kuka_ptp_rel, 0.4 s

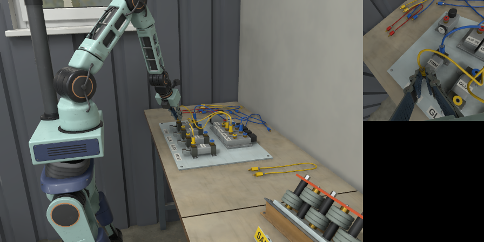R joints -31 39 8 122 -20 -17 4, 441 387 939, 36 50 -79, 80 -60 -1, 12. Torso joints 440. Base. Camera 152 -1129 1454, 19 92 -33, 98 -21 -3

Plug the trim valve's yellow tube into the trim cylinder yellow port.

PTP_REL {A1 -0.97, A2 1.14, A3 -0.76, A4 -1.01, A5 0.60, A6 0.64, A7 -0.39}
GRIP(0.5)
